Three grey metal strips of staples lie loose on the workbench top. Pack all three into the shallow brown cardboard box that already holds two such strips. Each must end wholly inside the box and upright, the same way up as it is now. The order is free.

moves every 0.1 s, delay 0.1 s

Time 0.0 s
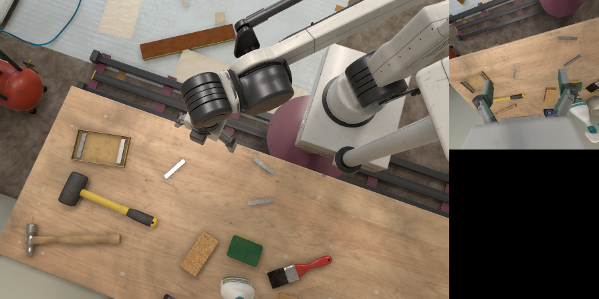C580 R491691294494600498591504458126e611599339

hold
B500500503
B500500511
B500500523
B500500535
B500500545
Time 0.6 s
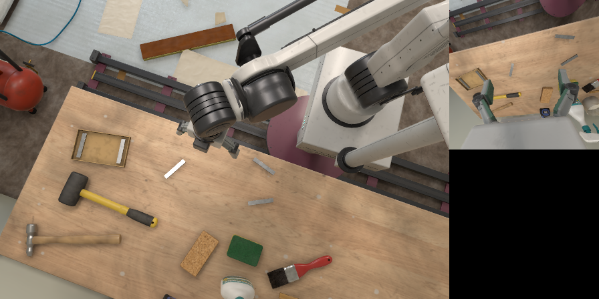C580 R493691288494600498593504462126e610599338

B500500554
B500500562
B500500569
B500500573
B500500576
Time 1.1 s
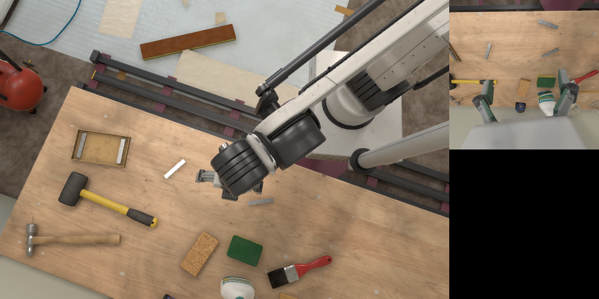C580 R510691257495600497599504487126e610599336

B500500578
B500500578
B500500575
B500500571
B500500566
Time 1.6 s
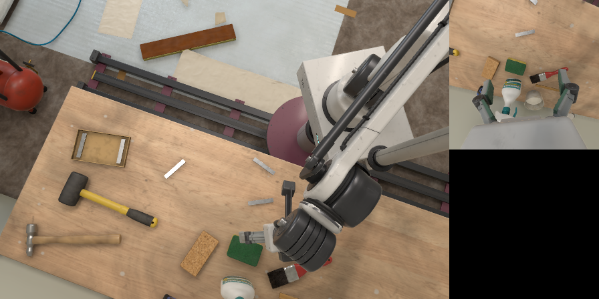C580 R537691230496600495599505516126e611599334

B500500559
B500500550
B500500540
B500500530
B500500519
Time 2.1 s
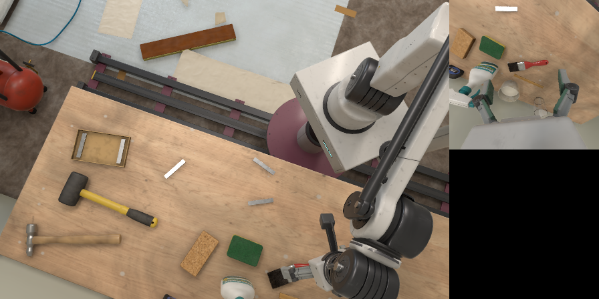C580 R557691217497600495594505533126e611599332

hold
hold
hold
hold
hold
R497503508501499500460
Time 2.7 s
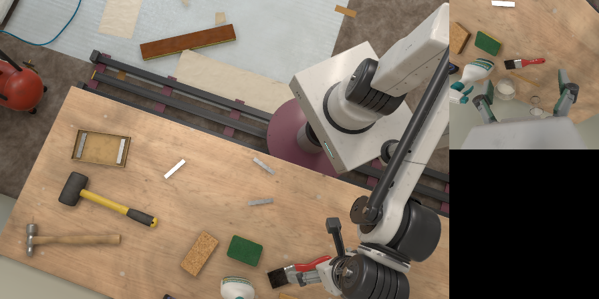C580 R559691216497600494594504534126e611599332

R494506518502499501460
R488511533503497501460
R485515543505496502460
R481519552508494503460
R480523556510492504460
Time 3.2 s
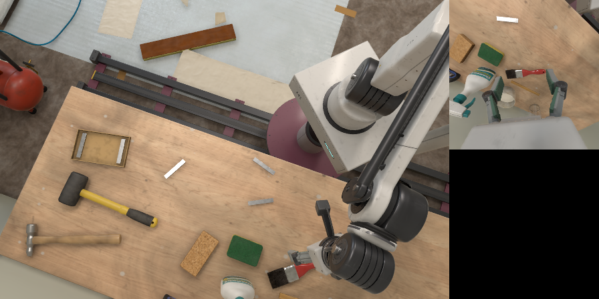C580 R555695228496600499592504538084e614599336

R479526558511491504460
R479528558512490505469
R480529557514489507500
R480531556515487508500
R481532553516486509500
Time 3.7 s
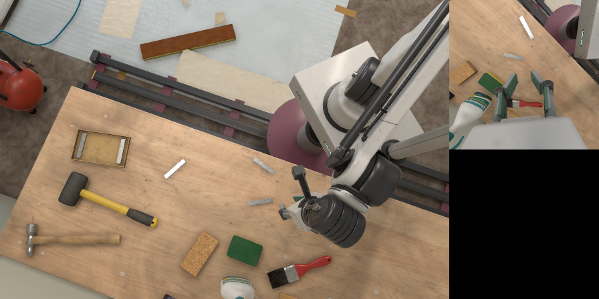C580 R546707254487598515585503552031e617599342

R481533550516486510500
R483533544516486511500
R485533539515486512500
R487533533514486512500
R489533527513487512500
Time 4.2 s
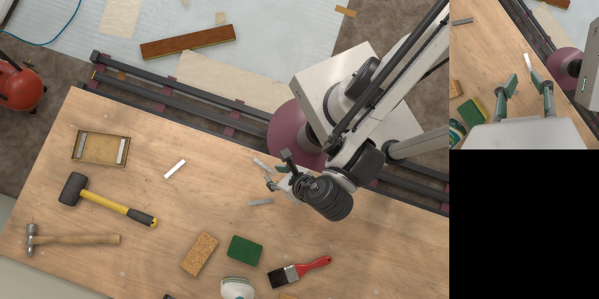C580 R537724276465588532570501571031e616599339

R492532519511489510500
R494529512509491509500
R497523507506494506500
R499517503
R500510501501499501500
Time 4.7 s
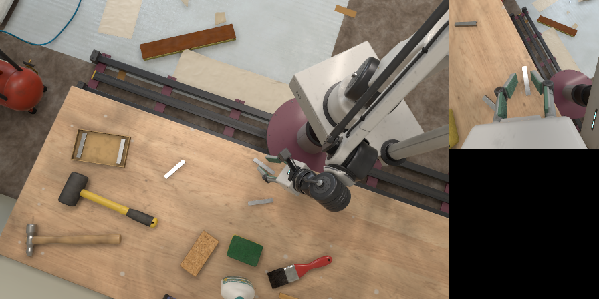C580 R535735281451579537560500580031e608599327

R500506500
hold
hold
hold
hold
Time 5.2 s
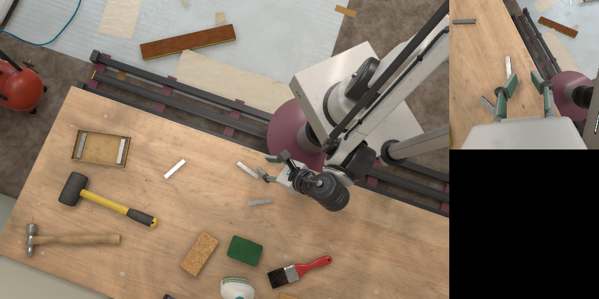C580 R535737281450578537560500580032e606599323

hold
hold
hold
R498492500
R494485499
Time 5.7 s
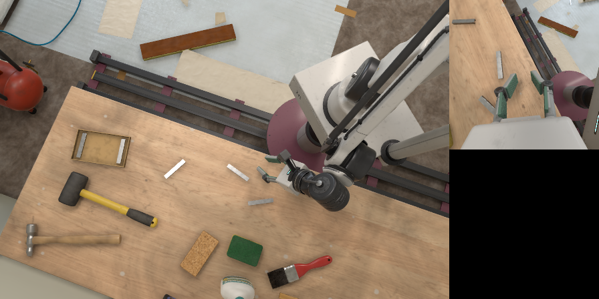C580 R535737281450578537560500580032e606599323

R481486496
R468495492
R463507490501500501500
R469515492
R480517495
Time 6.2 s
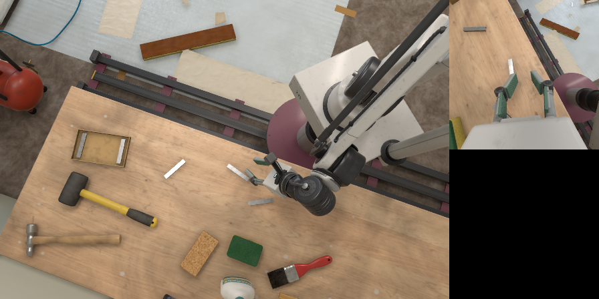C580 R523736279450578538560500580031e602600319

R490514497
R497509500
R500505500
R500502500
R500501500
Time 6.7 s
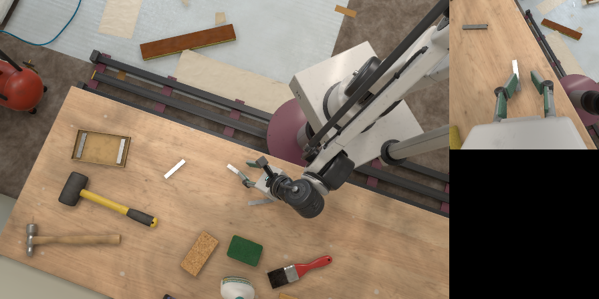C580 R520740278450578538560500580031e597601314

hold
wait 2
R501492499
R502486497500501500500
R510484490500505500500
R517490483500508500500
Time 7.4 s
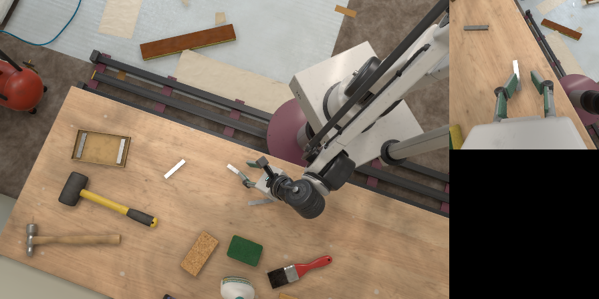C580 R521738278450578538560500580031e599601316

R521499480500510500500
R519508482500510500500
R512512488500507500500
R506512493500504500500
R502508498
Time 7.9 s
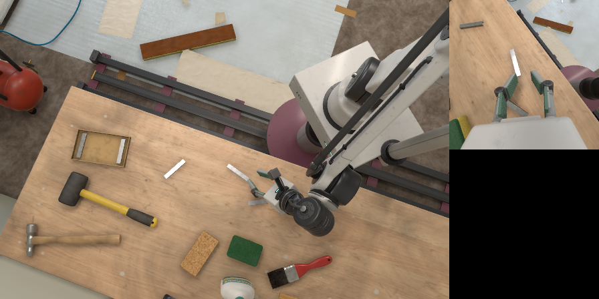C580 R528737270455578544570500571031e598602311

R501505499
R500502500
R500501500
hold
hold
R498492501
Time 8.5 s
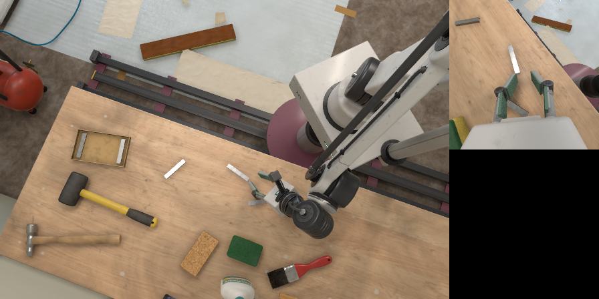C580 R529740270456578545571500570031e597603308

R494484503500499500500
R482483509500495500500
R470489514500491500500
R464500516500489500500
R468508515500489500500
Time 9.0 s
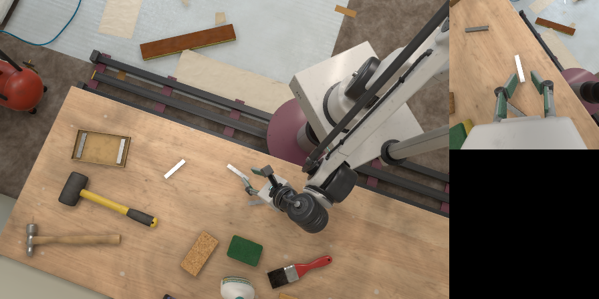C580 R521735273453578542566500575031e599601314

R479513509500492501500
R489513504500495501500
R496510501
hold
R500503500
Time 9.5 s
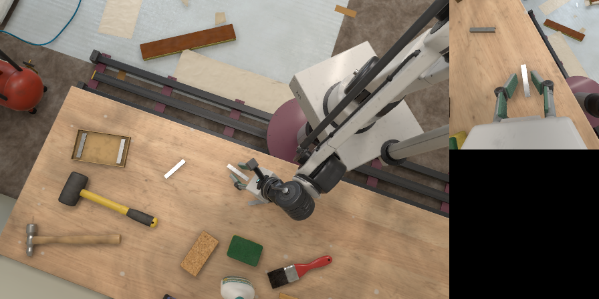C580 R514740276449578537559500581031e594602312

hold
hold
hold
R501504500
R501507500500500500493
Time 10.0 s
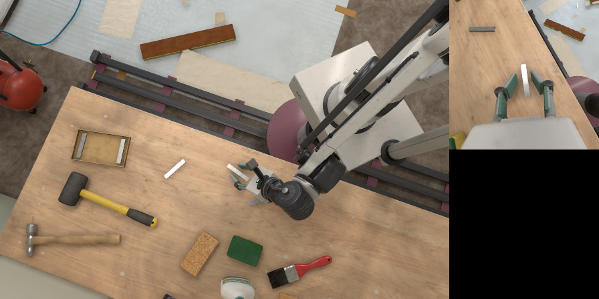C580 R514740276449578537559500581031e594602312

R501508500
R500505500
hold
R500501500
R500500500500500500485
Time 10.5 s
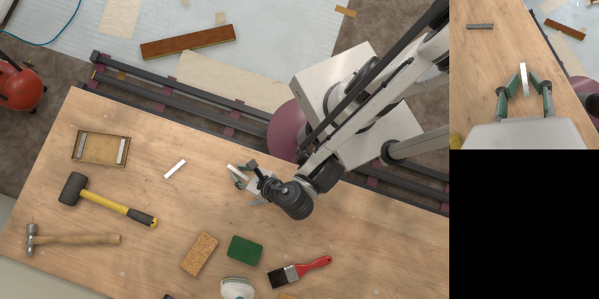C580 R514742276449578537559500581024e592603310

R500500500
hold
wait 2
R500500500500500500496
R500500500500500500504
hold
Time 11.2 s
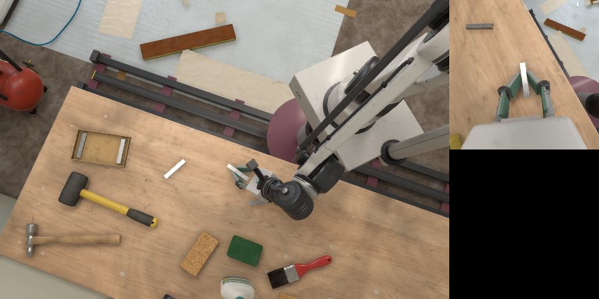C580 R514743276449578537559500581013e592603310

hold
R499491501
R496482501500499500500
R488474503500494500500
R478473504500488500500
R468477506500483500500
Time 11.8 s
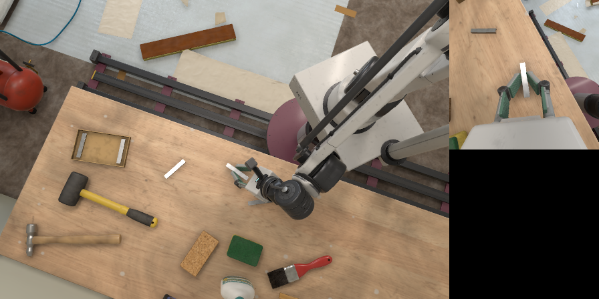C580 R513737277449578536557500582013e596601315

R463483506500479501500
R459488507500477501500
R458491507500477501500
R456493508499477501500
R455495508499476501500
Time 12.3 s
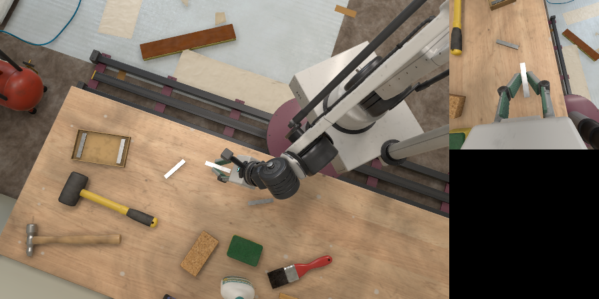C580 R497730280441578519530499595013e601599324

R455496508500476501500
R454497508500476501500
R454497508500477501500
R453498509500477501500
R453498509500477501500
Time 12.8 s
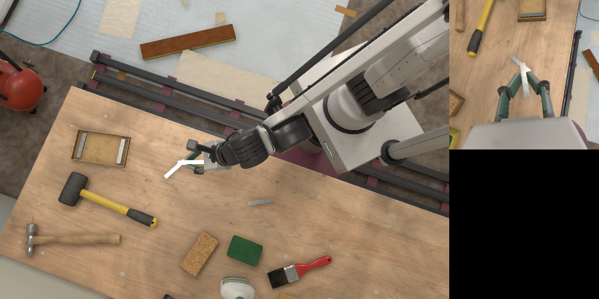C580 R477728283438578496494500600013e596600326

R453498509500477501500
R454498509500477501500
R455499508500477500500
R455500508500477500500
R456501508500477500500
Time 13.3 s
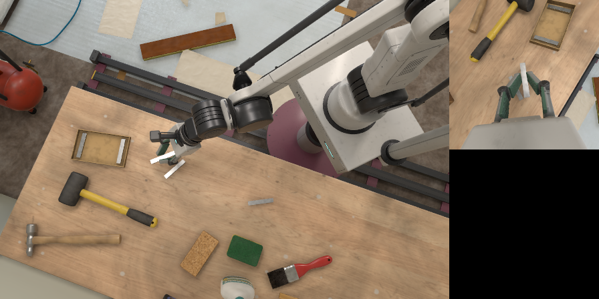C580 R456727287443578475460500592013e583603326

R457501508500477501500
R458501508500477501500
R460501508500477500500
R461502508500477500500
R463502507499477500500
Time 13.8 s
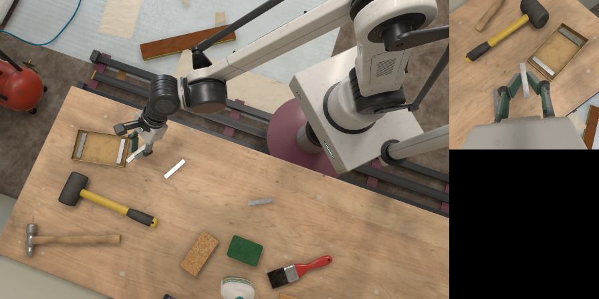C580 R437728290455578457430500572013e565609328

R465503507499477501500
R467503507499477501500
R469505506500477501500
R473506505500478500500
R478507504500479500500
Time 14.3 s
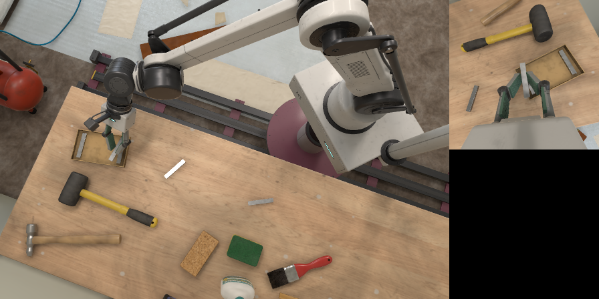C580 R421729294473578443410500543013e546620332

R483508504500482500500
R488508503500485500500
R493509501500490500500
R497508500500494500500
R499507500
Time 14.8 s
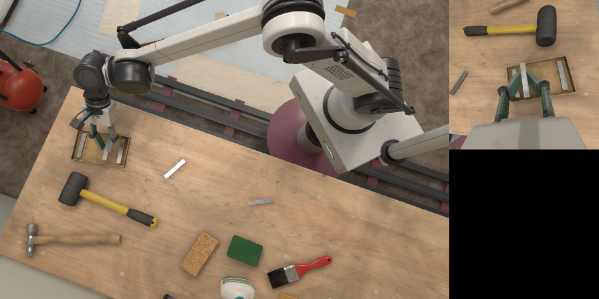C580 R414733295489578438401500517013e534631333

hold
R500502500
R500501500
hold
hold
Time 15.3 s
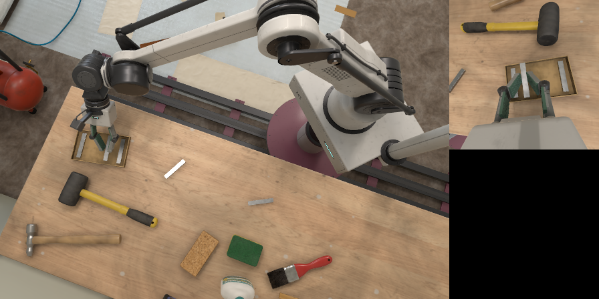C580 R413735295491578438401500515013e532632334

R500506501
R500513501
R499517501
R499516501
R500513501
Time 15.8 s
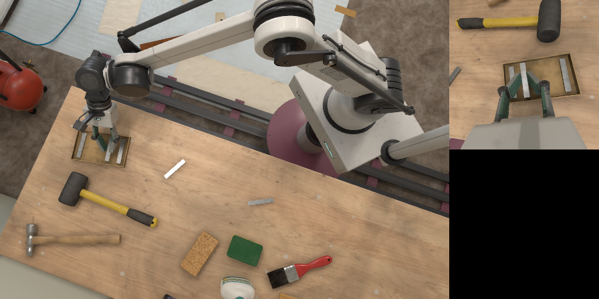C580 R413740295491578438401500515013e530634334

R500509501
R500505500
R500502500500500500510
R500501500500500500504
hold
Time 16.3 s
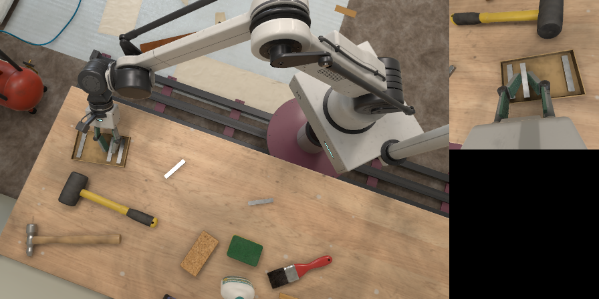C580 R413742296491578438401500515017e529635334

hold
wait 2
R502491499
R506482498500501500500
R518474493500505500500
R531472488500509500500
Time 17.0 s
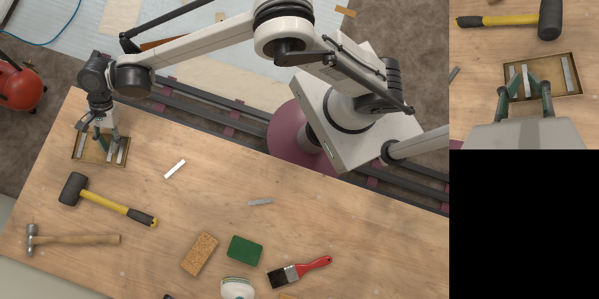C580 R414738295490578438401500516017e531634334

R545475483500513500500
R554481480500516500515
R559488479500518500500
R561492478500518500500
R561494479500517500500
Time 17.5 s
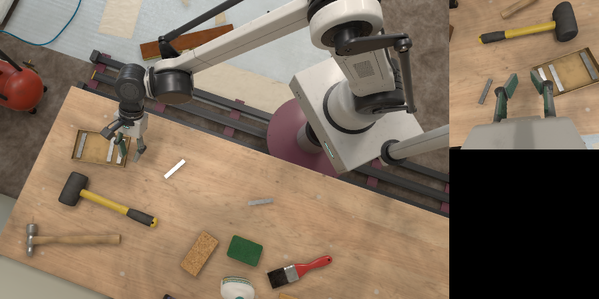C580 R436729287476578442407500538032e552616330

R561496478500516500500
R561497478500516500500
R561498478500516499500
R562498479500516499500
R561499479500516500500
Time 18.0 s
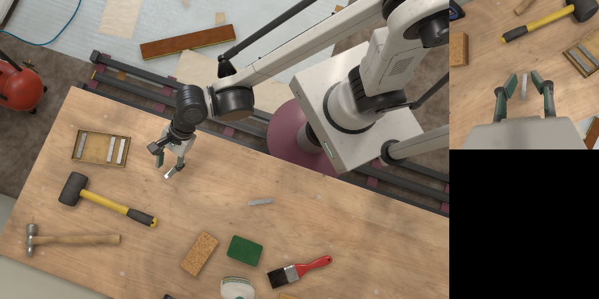C580 R463728277462578450420500560032e577604327

R561500479500517500500
R561501479500517500500
R561501478500517500500
R562502478500517500500
R561503479499517499500
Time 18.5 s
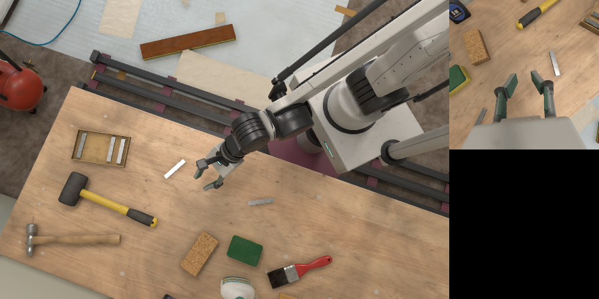C580 R491728268450578462439499579032e601599329

R561504479499518499500
R561505479499519499500
R560507479500520500500
R555510481500521500500
R548513483499521500500
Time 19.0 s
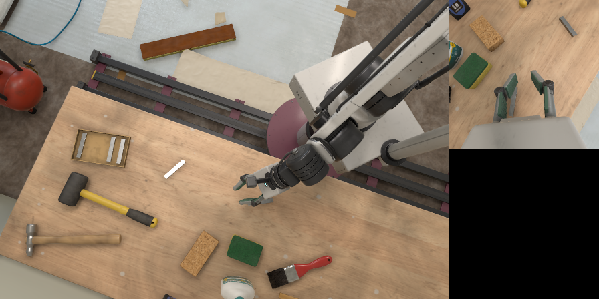C580 R521731257440578480467499595032e613599334

R537517487499518499500
R526520492500515499500
R514519496500510499500
R506517498
R502511500
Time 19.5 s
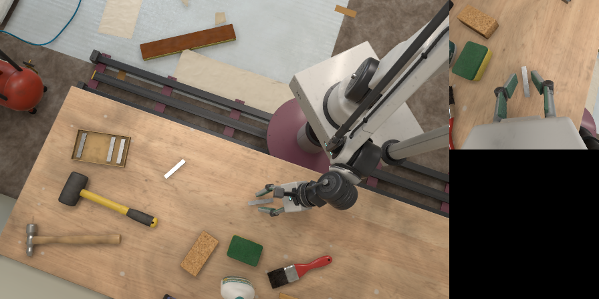C580 R532738253437577492487500599032e606599323

hold
R500503499
hold
hold
hold
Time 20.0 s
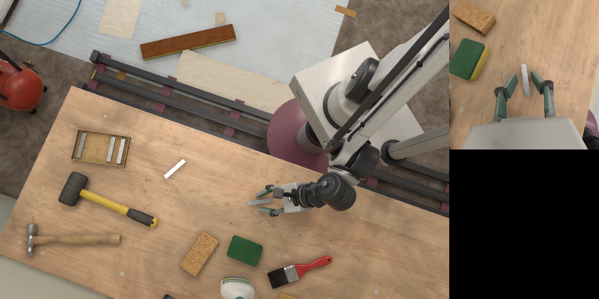C580 R532740253437578492487500599032e605599321

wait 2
R500504501
R500507501500500499493
R499508500
R499506500
hold
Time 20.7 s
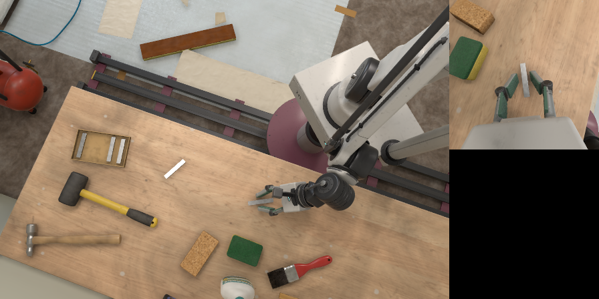C580 R532742253438578492487500599025e604600319

hold
hold
R500500500500500500484
hold
hold
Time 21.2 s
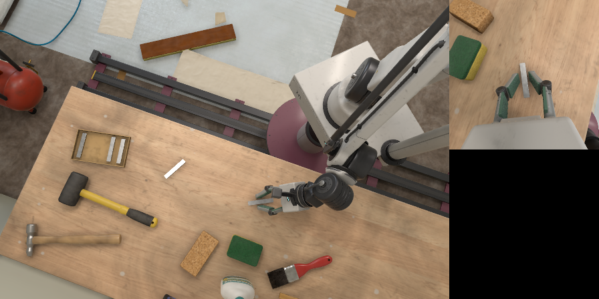C580 R532743254438578492487500599013e603600318

hold
hold
R500500500500500500496
R500500500500500500504
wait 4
R498490500
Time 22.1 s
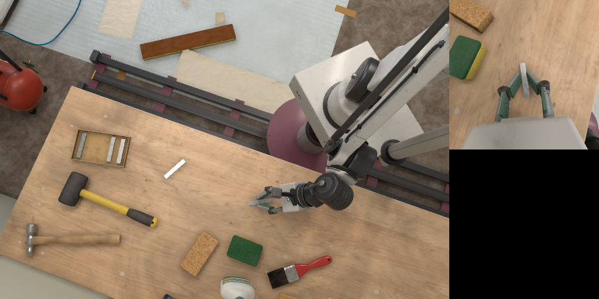C580 R532743254438578492487500599013e603600318

R494481502
R481473507500496500500
R466471512500491501500
R451475516500486501500
R443481519500483501500
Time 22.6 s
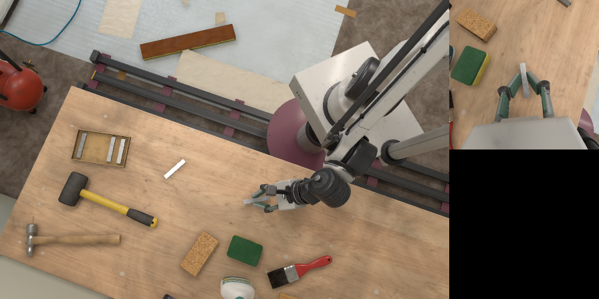C580 R526735255439579490483500599013e609599329

R437487520500482501500
R435491521500483502500
R434493522500484502500
R435495522500484501500
R435496522500484501500
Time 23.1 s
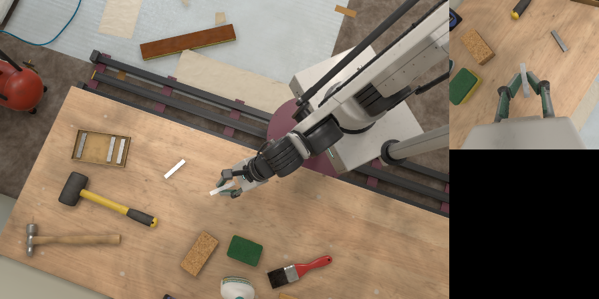C580 R496728265444578473456500590013e605599329

R435498522500484501500
R435499522500484501500
R435499522500484501500
R435499522500484501500
R436499521500484501500
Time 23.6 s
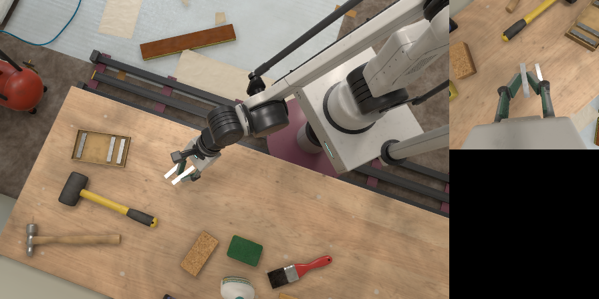C580 R467727275453578459435500576013e584602326

R436500521500483500500
R436501522500483500500
R436501522500483501500
R436502522500482501500
R437502521500481501500
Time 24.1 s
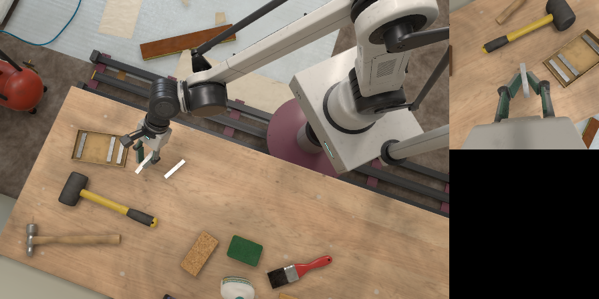C580 R438728285465578448417500556013e559612328

R437504521500481500500
R440505521500480500500
R445507519500480501500
R457509515500482501500
R470511511500485501500
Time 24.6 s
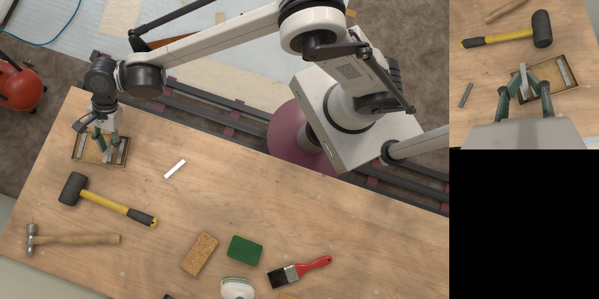C580 R412730294483578440404500528013e534630333

R483511506500490500500
R491511503500494500500
R496508501
hold
R500502500
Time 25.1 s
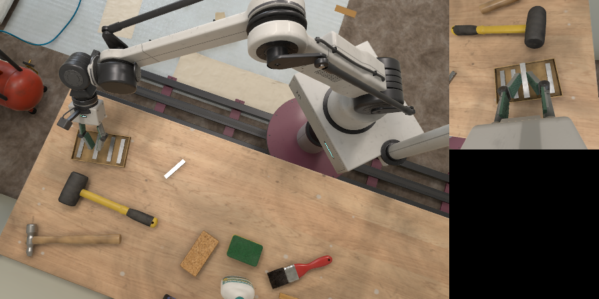C580 R405734296490578438401500516013e528637334

hold
hold
hold
R500506501
R500513501
R500517501
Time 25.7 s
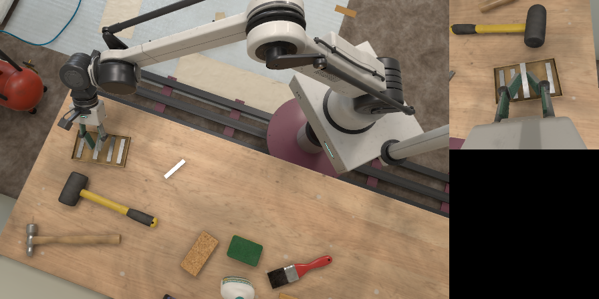C580 R405735296490578439401500516013e527637334

R500517500
R500513500
R500509500
R500505500
R500503500499500500510
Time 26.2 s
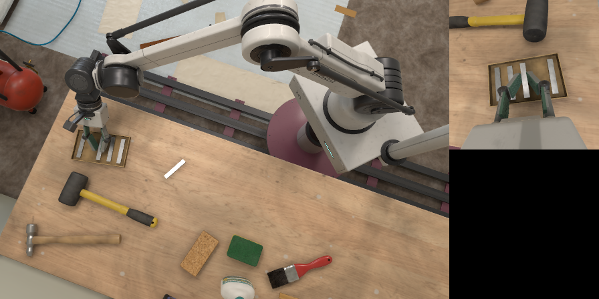C580 R405741296490578438401500516013e525640334

R500501500499500500505
hold
hold
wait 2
R501492500
R503483499
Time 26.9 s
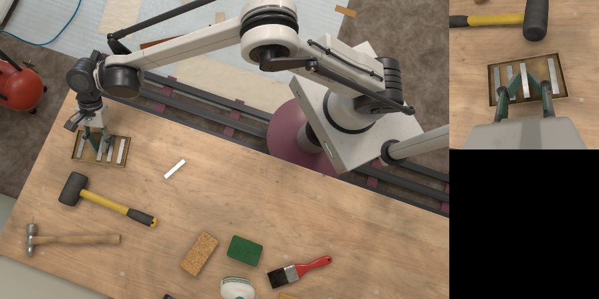C580 R405742296490578438401500516018e525640334

R513472497500503500500
R524468493500507500500
R538471489500512500500
R549479486500515500514
R556487484500516499500
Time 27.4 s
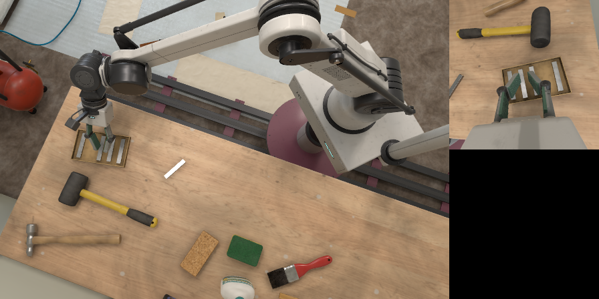C580 R413731294485578439403500523018e535629333

R559492483500517499500
R559497483500517500500
R560499483500517500500
R560502484500517500500
R558505484500518499500
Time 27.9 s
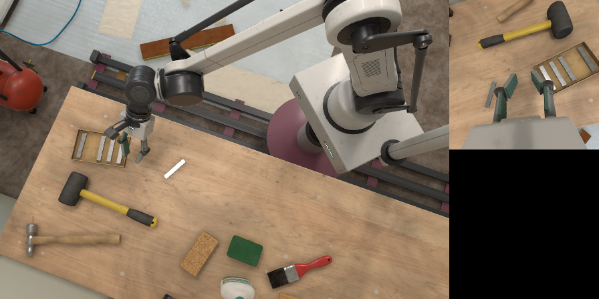C580 R441728286468578445413500550032e564609329

R554510485500518499500
R548515487500517499500
R536520490500515500500
R524524493500512500500
R512522496
